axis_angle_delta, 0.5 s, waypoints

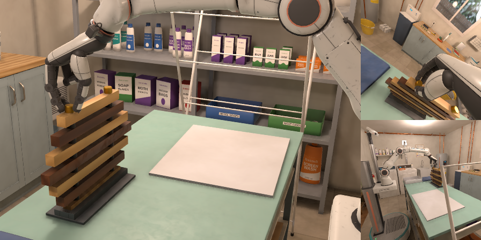R 842 29 311, 0 2 -100, 100 4 0, 16, tips 21 48 176, 34 85 178, 9 86 178, -14 58 83, -30 58 75. Base. Camera 220 930 664, 32 -88 -34, -94 -35 2

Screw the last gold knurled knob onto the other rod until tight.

position: 0.1 0.1 0.1; rotation: -0.02 0.01 -1.00 36.5; gripper: 0.1; thumb: 0.2 1.0 -0.3; index: -0.1 -0.4 -0.1; middle: 0.0 -0.4 -0.2; ring: 0.0 0.2 -0.3; little: 0.0 0.2 -0.3
base: 0.0 0.0 0.0
